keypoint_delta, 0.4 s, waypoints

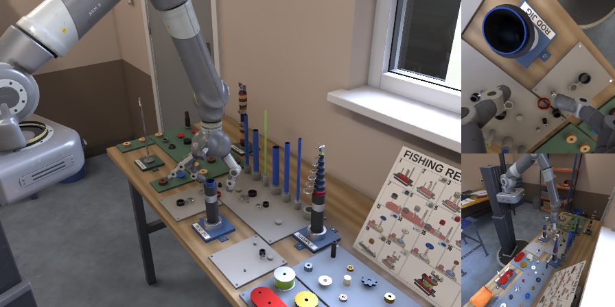R -84 662 1087, -4 100 0, -95 -4 31, 64, tips 0 -54 176, 30 125 157, 0 33 161, -30 125 157. Base. Camera 763, -2 46 89, 100 4 0

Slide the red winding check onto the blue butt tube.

R500523531482499513521500491t500520482i500500500m500497499r500500500 B500500500
